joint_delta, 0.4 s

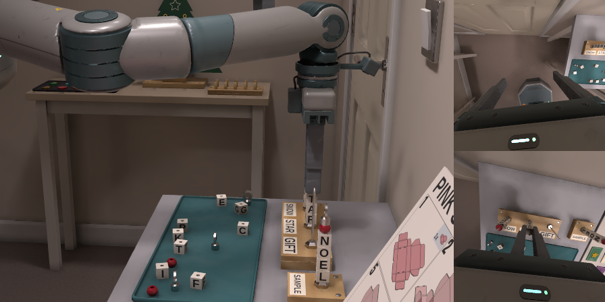R joints 80 47 -74 68 -100 95 -152, 715 -450 103, 0 0 -100, -14 -99 0, 17. L joints 109 7 -94 63 108 -97 57, 691 -3 314, 0 0 -100, 0 -100 0, 128. Torso joints 652. Camera 485 -1440 468, 8 95 -29, 100 -9 0

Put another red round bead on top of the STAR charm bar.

R504501501501502505500511 L500500500501500500500500
